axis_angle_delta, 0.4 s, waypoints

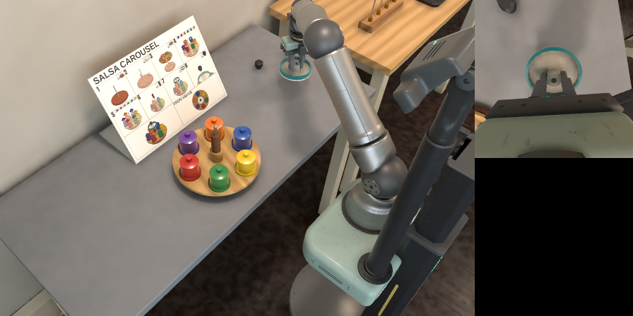R 543 -293 96, 0 0 -100, -45 -89 0, 27. Base. Camera -180 816 1203, 42 -47 -78, -74 -67 0

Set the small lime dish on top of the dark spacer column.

position: -1.6 13.2 6.0; rotation: 0.00 0.00 1.00 13.4; gripper: 1.4
base: 0.0 0.0 0.0
